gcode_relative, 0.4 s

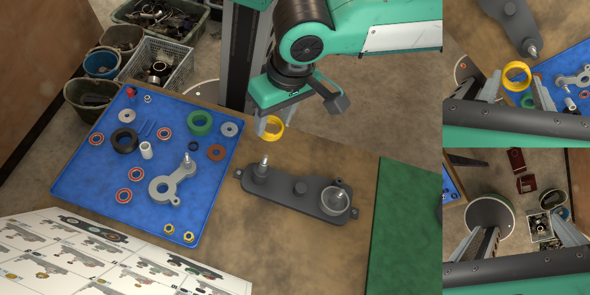R 398 -380 1161, 0 0 -100, 0 -100 0, 110. L 461 265 1000, 0 0 -100, 82 -57 1, 48. Camera 822 317 1472, -48 -20 -85, -44 89 4

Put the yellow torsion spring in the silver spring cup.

T1 G91 G1 X-0.2 Y0.2 Z0.1
T2 G91 G1 X12.8 Y96.7 Z-2.2 A0.0 B0.4 C-0.6 S38.4
